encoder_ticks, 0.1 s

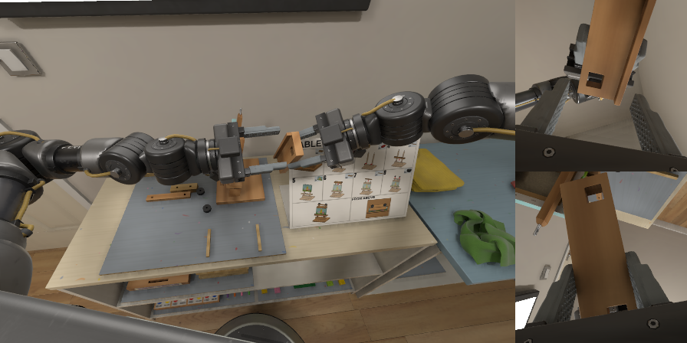R joints 111 38 -110 118 -15 15 58, 475 -12 1084, 0 87 -50, -81 -29 -50, 50. L joints 77 49 -84 139 -1 -19 51, 439 21 1123, 33 -94 -1, 82 28 50, 65. Torso joints 685. Camera 130 12 1380, 68 11 -73, 15 -99 0
3306,2482,800,3392,1880,2223,2713,50,2924,2607,1088,3629,2037,1835,2626,65,685

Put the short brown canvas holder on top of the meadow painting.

3328,2457,801,3378,1862,2220,2697,40,2914,2706,1099,3645,2038,1918,2631,65,685
